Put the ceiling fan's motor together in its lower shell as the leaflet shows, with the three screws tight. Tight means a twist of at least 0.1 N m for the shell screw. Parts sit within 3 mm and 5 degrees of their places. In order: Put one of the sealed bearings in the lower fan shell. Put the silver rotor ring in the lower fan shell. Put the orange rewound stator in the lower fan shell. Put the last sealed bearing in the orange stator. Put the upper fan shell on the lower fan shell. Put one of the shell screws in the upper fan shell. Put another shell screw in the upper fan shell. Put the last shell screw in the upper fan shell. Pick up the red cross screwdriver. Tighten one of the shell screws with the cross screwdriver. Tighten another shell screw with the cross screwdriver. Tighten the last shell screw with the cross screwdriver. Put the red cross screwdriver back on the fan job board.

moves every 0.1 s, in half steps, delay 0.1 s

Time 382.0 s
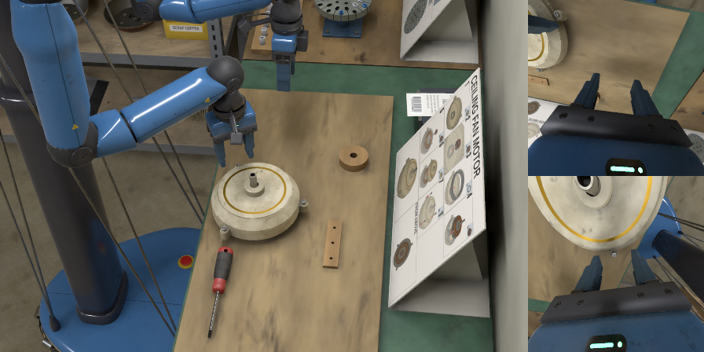C547 R467838572501600500406501467052e394785536 L496821611492598483505518598056e429785644

R491450417499516502500 L516462430473448530500
R491470409498516499500 L516462430474450535500
R490490404498518499500 L516462432475452539500
R490508402498520499500 L516462432479454542500
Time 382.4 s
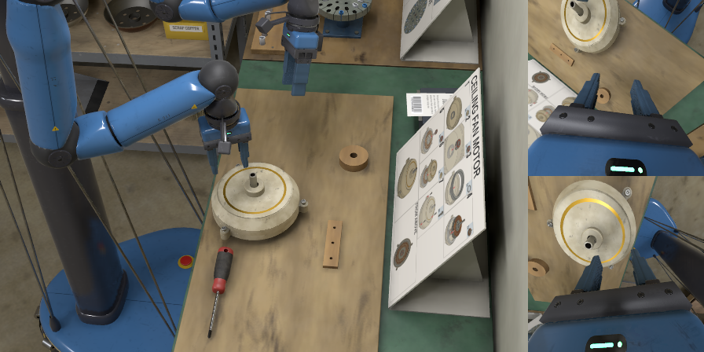C547 R465829553500600501402500479052e387784538 L500813595481589458461532586056e439784641

R490524402498518501500 L516462432482456545500
R490534402498518501500 L516460432483458549500
R490538404498518499500 L516462438483464547500
R489538406498518499500 L513470452487472540500
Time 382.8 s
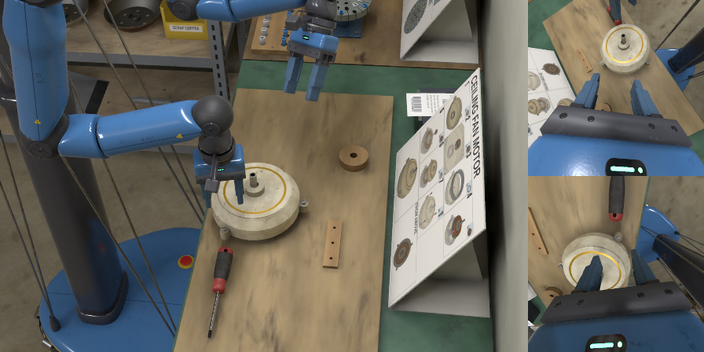C547 R462834532500600501400500493052e384784544 L503804580468573439426521564056e449781638

R489538406498518499500 L510478463492480531500
R492538405498518499500 L505484474496488522500
R492534413498518499500 L502490484497492512500
R492530430498514501500 L502496494498496506500
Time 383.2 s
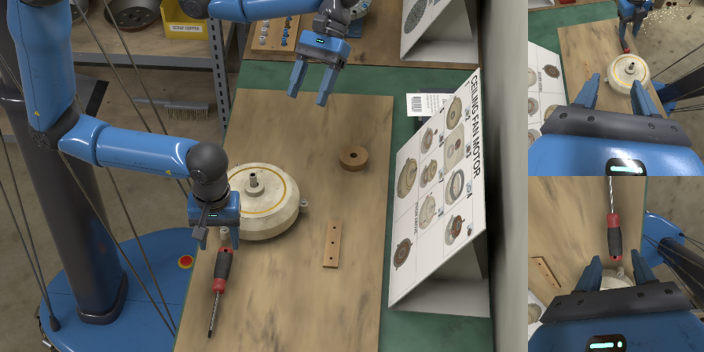C547 R460842512500600501400500507052e390785548 L505800573463562431415507552056e452779637

R494528451498508501500 L500500500
R497526472498506499500
R499520489
hold
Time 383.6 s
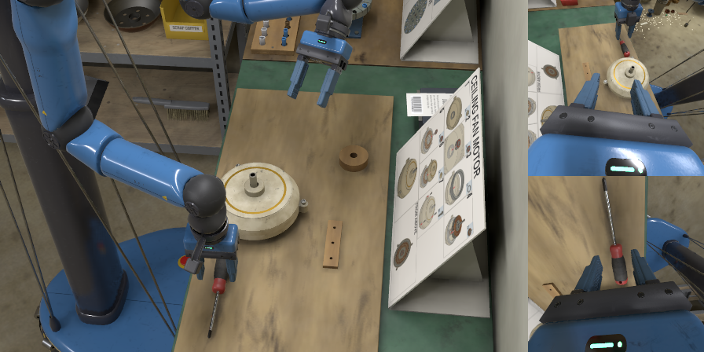C547 R459848503500600501401500513052e393785547 L505800572462561431414505551056e453779637

R501502498
hold
hold
hold
R499512502
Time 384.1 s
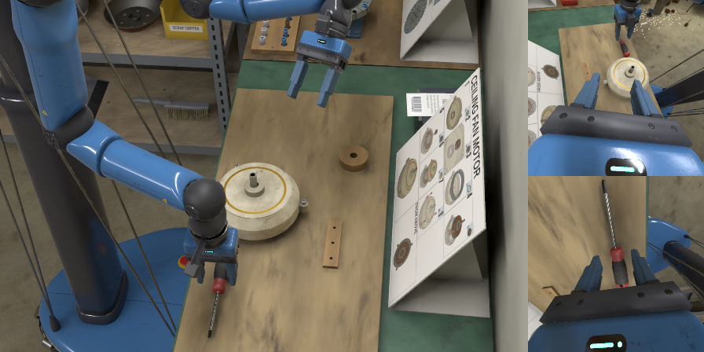C547 R459849502500600500401500513052e393785547 L505800572462561431414505551056e453779637

R499526504500502500500
R499532502
R500530500
R500526500
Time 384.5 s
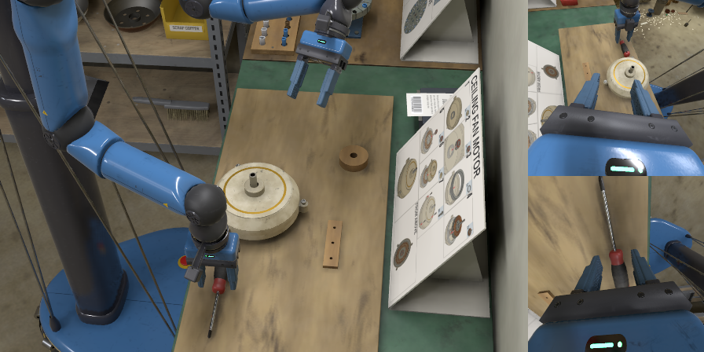C547 R459855503500600500401500514052e394785547 L505800572462561431414505551056e453779637

R500520500
R500514500
R500508500500500500460
R500504500500500500460
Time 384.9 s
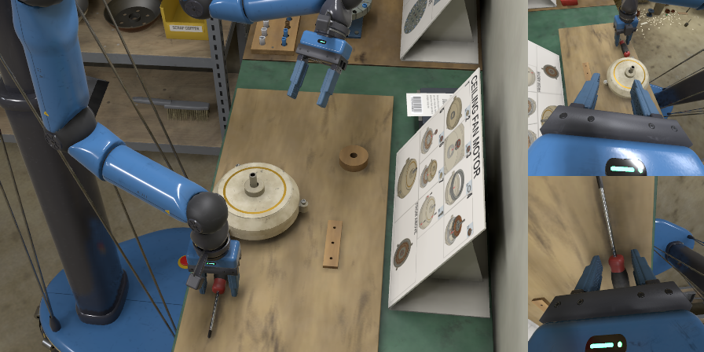C547 R459859503500600500401500514052e394785547 L505800572462561431414505551056e453779637

R499502502500500500460
hold
R500498500500500500460
R500498500500500500470
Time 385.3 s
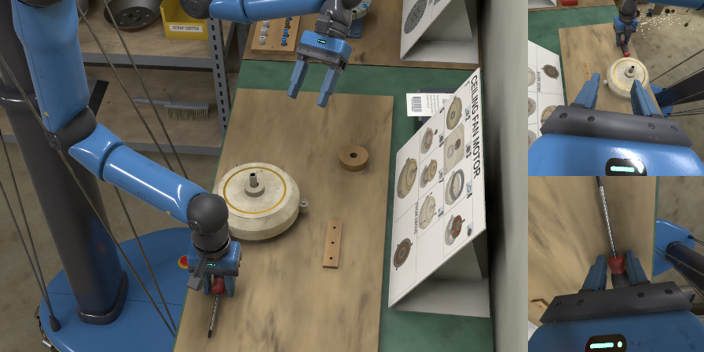C547 R459859503500600500401500514027e394785547 L505800572462561431414505551056e453779637

R500496500
R499474502
R503450505501502498500
R517430521506508493500
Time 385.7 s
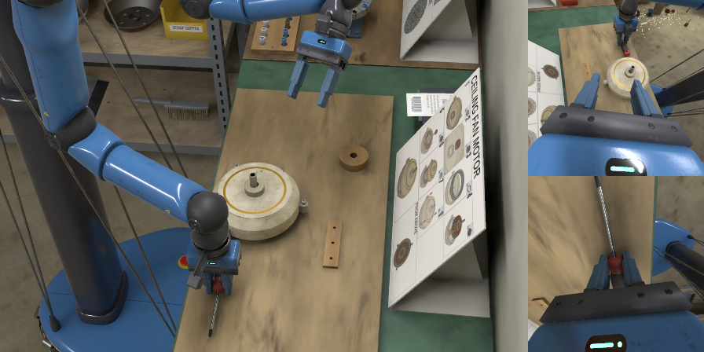C547 R459855503500600500401500514026e393785547 L505800572462561431414505551056e453779637

R535418540516516488500
R549424556523522483500
R559434567528524480500
R563442574534522482500
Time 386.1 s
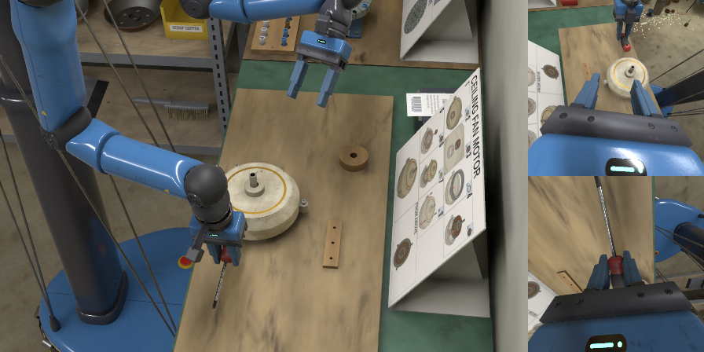C547 R468839513511599512404508528026e393785547 L505800572462561431414505551056e453779637

R567444577536520482500 L499498496
R565444577537518485500 L493498480
R561444574538516489500 L485498461502498501500
R552452563535510493500 L482496450504496501500
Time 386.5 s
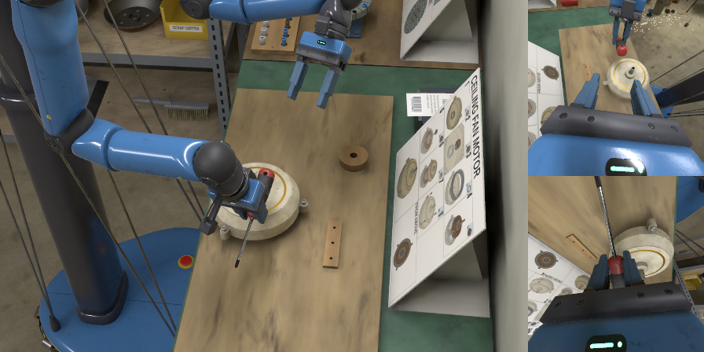C547 R482827530526591534411509544026e396786544 L504800569462561431414505551056e452779635

R541462550528506495500 L483496448504496501500
R530474535519504497500 L488496460
R519482523513502497500 L492498475
R509490513 L495498488499498502500
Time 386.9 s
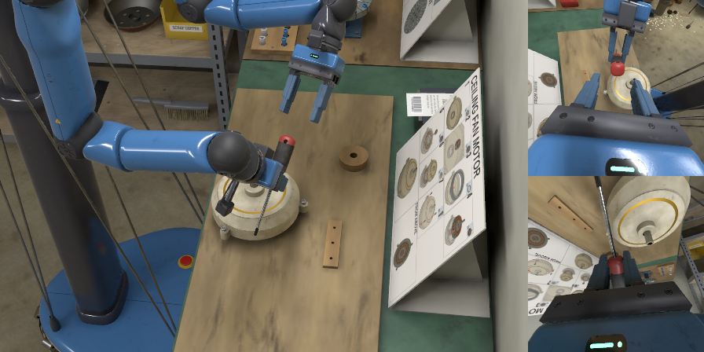C547 R490819539530582548413503549026e400786542 L501799559463563431413503550056e451779632

hold
L499498502500500500500
hold
L500500500
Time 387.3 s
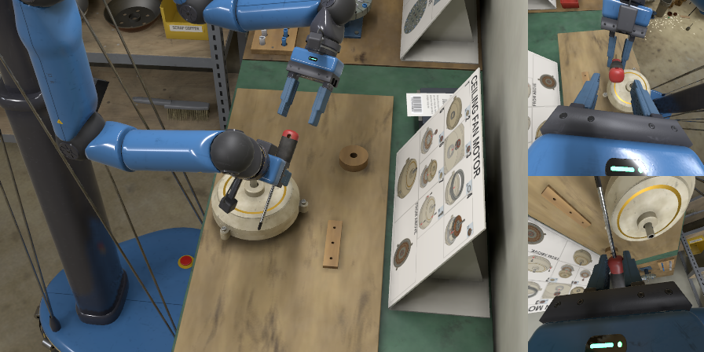C547 R491819540531581549413503549026e400786542 L501799559463563431413503549056e451779632

hold
hold
hold
hold
B499499500
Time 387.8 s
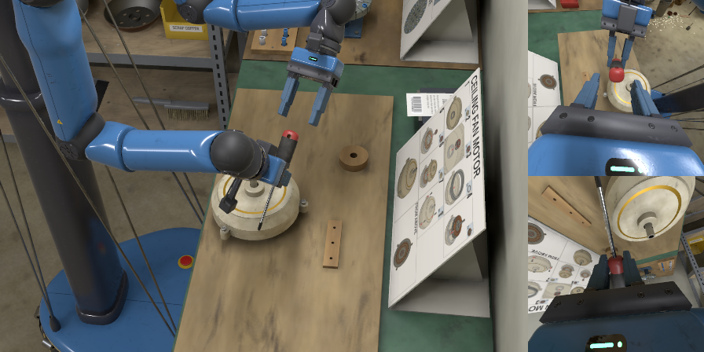C547 R491819540531581549413503549026e400786542 L501799558463563431413503549056e451779632

B496495501
R499500498 B491490503
B486485504
B482481505
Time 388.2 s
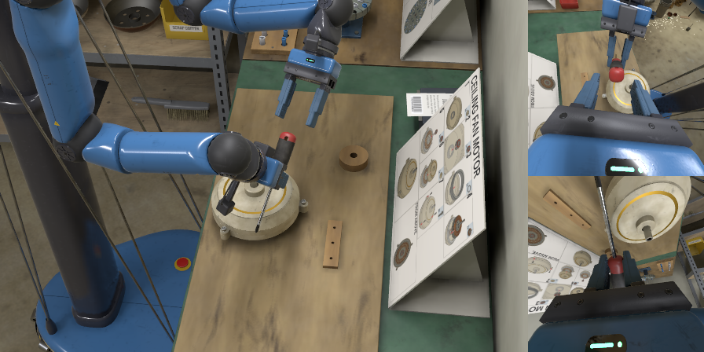C547 R488819538530581550413503549026e396786538 L498799556464562431413503548056e447779629

B479476506
B476472507
B473469508
B470467509
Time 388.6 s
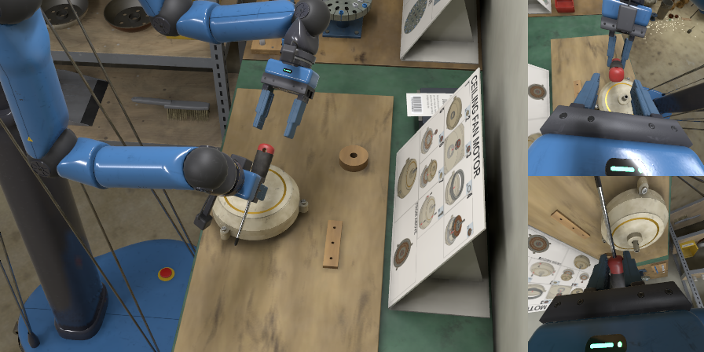C547 R476819529530581550412503547026e385786528 L485799548465563430412503546056e434779620

B469465510
B468464510
B467463510
B467463510
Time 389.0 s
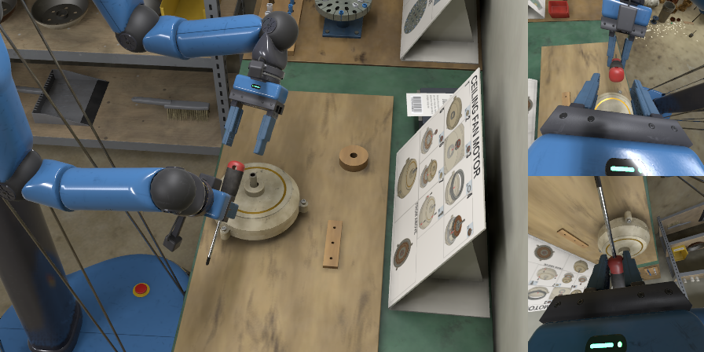C547 R461819518528581551410503544026e371786514 L470799537467563429410503544056e417779607

R500498500 B468464510
B470466509
B472468508
B474471507
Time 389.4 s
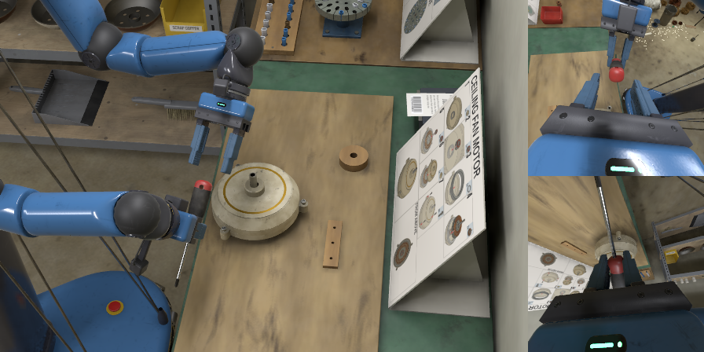C547 R448819506527581552409503541026e358786500 L456799525470563428409503541056e401779595

B477475507
B481479506
B486484504
B490489503
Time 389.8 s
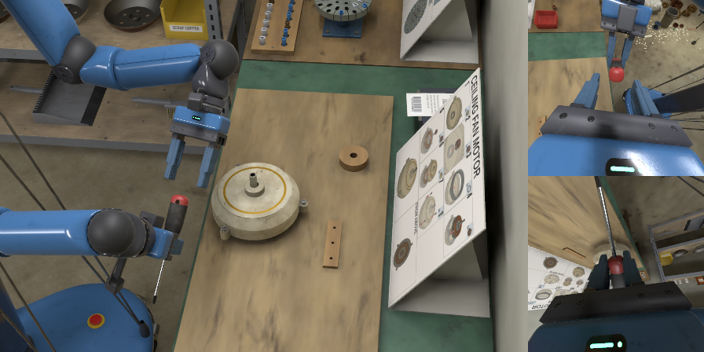C547 R439818499526581553408503540026e349786491 L447799518471563428408503540056e391779587

B494494502
hold
hold
hold
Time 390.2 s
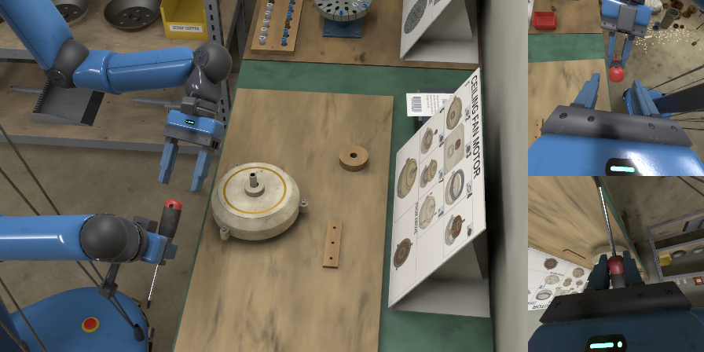C547 R438819498526581553408503540026e348786490 L446799517471563428408503539056e389779585

hold
hold
L493508488
L490518477
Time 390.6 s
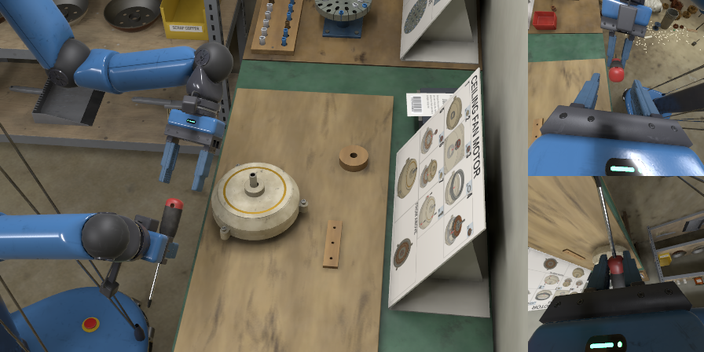C547 R438819498525581553408503540026e348786490 L446800517471563428408503539056e389779585

L486528465
L484536459
L483538456
L481536456
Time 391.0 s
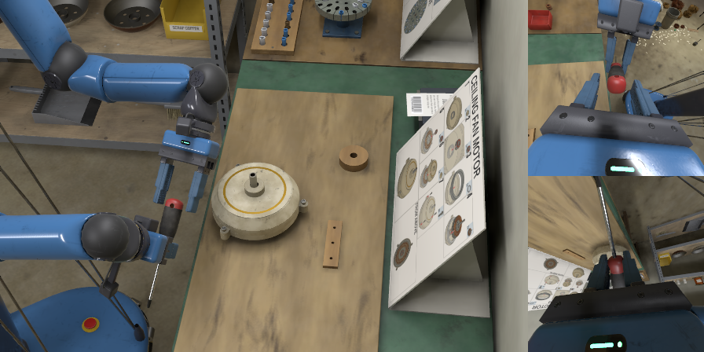C547 R438819498525581553408503540026e348786490 L442807508471563428408503539056e387779583

L483532462
L489524472
L492516481
L495510488500500500460
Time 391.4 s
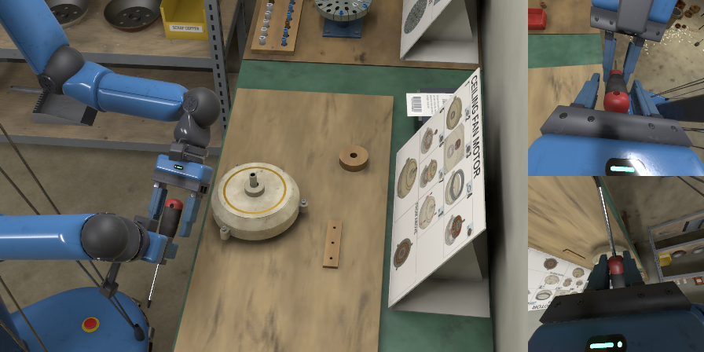C547 R438819498525581553408503540026e348786490 L439813501471563428408503539056e386779581

L497504495500500500460
L501500498500500500460
hold
L498500499500500500460
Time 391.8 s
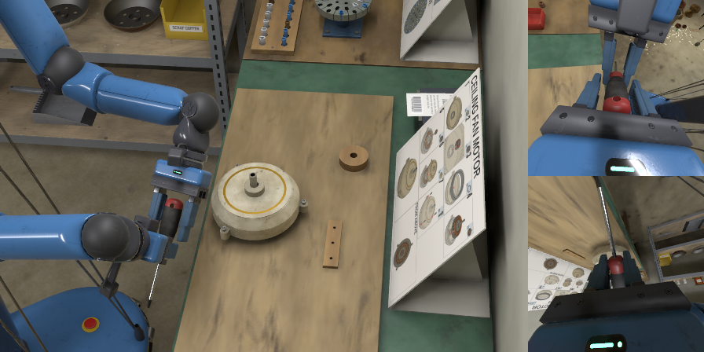C547 R438819498525581553408503540026e348786490 L439814500471563428408503540038e386779581

L498500499500500500462
hold
hold
R499500502500500500526
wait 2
L500498500
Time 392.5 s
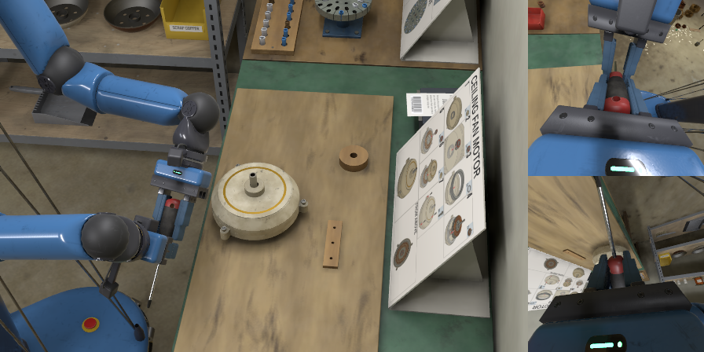C547 R438819498526581552408503540026e348786490 L439814500471563428408503540033e386779581

hold
hold
hold
hold
R499496498
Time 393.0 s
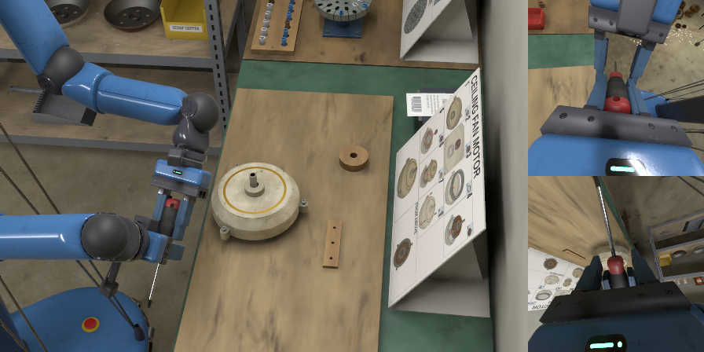C547 R438819498526581553408503540052e348786490 L439814500471563428408503540033e386779581

R493480486
R490464475
R490458466498506508500
R495462464496516515500 L499500502502498501500
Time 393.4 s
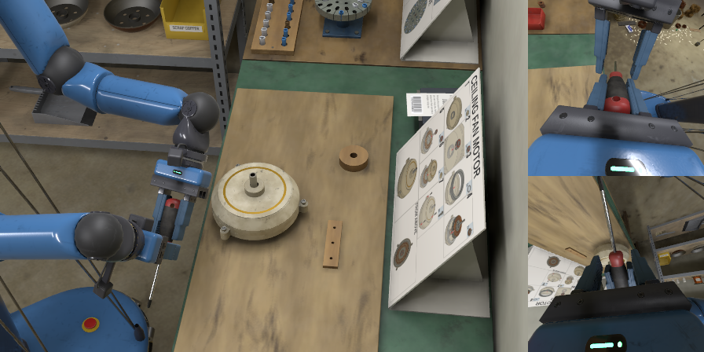C547 R437812493525582551409502541052e350786490 L439814500471563428408503540033e386779581

R510494471493528525500 L507500512511494505500
R523526481489540534500 L517500523523488508500
R531538485486546538500 L526498536536478512500
R533540484482548537500 L530498545546470514500
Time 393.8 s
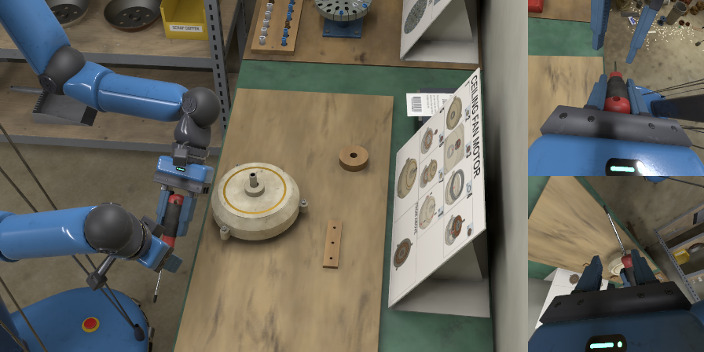C547 R441815488517590539426486566052e358786487 L442814505474573437405491529033e387779580

R531540483479548532500 L532498545546464512500
R531540483478548527500 L530498545547462510500
R531538483475550523500 L530496545545458510500
R531536483474550520500 L530496545542456507500
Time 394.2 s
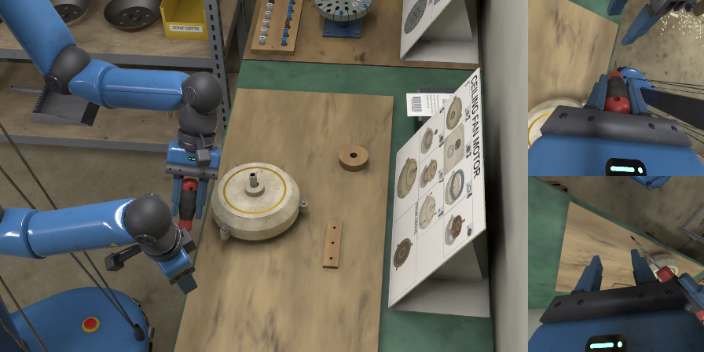C547 R448824484507598519460486590052e367785486 L449813516482590459403478494033e391777577

R527532484476542514500 L528496544541454502500
R522526487479534509500 L530494545539454500500
R515518491486524507500 L530494543536452497500
R509510496491514504500 L527496540533452494500
